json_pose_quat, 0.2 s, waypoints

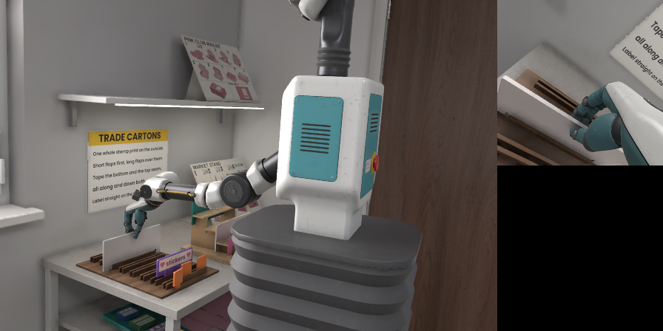R 686 -279 104, 8 -1 -100, 99 -15 8, 1, tips 15 40 124, 24 56 126, 7 56 125, -10 41 57, -22 41 51. Base. Camera -242 906 575, 40 -90 -15, -91 -41 6
{"arm": {"position": [0.686, -0.279, 0.104], "rotation": [0.028, 0.758, 0.651, 0.026], "gripper": 0.001, "thumb": [0.015, 0.040, 0.124], "index": [0.024, 0.056, 0.126], "middle": [0.007, 0.056, 0.125], "ring": [-0.010, 0.041, 0.057], "little": [-0.022, 0.041, 0.051]}, "base": [0.000, 0.000, 0.000]}

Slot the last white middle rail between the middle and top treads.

{"arm": {"position": [0.686, -0.280, 0.118], "gripper": 0.000, "thumb": [0.017, 0.057, 0.118], "index": [0.022, 0.047, 0.122], "middle": [0.005, 0.048, 0.121], "ring": [-0.011, 0.042, 0.056], "little": [-0.022, 0.042, 0.051]}}
